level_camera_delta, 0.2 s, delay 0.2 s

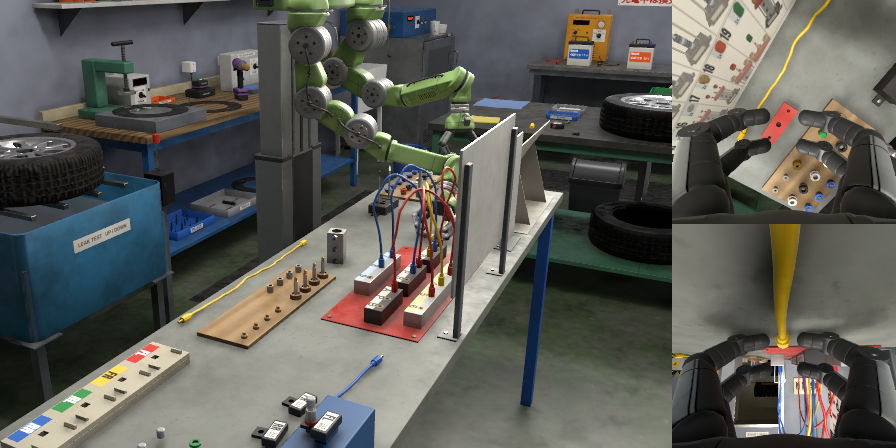R 274 707 1889, -35 61 -71, 90 1 -44, 26, tips 18 -21 130, 18 21 131, -18 22 131, -18 -22 131. L 413 575 2273, 2 98 -17, -99 0 -11, 27, tips 18 22 130, 18 -22 130, -18 -22 130, -18 22 130. Base. Camera 720, 0 34 94, 100 -1 0

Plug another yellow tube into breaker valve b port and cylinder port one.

R500501500500500500491t500505500i500495500m500495500r500505500 L500500500500500500499t500501500i500500500m500500500r500500500 B500500500
